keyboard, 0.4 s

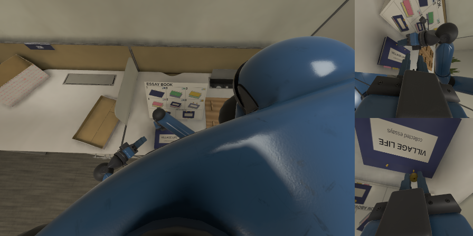R -100 816 276, 0 100 0, -91 0 -41, 20. L -194 654 151, 54 44 72, 63 -77 0, 21. Base. Head -34 66. Camera 1635, 0 92 40, 100 0 0

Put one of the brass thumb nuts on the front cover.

R> f17 x20
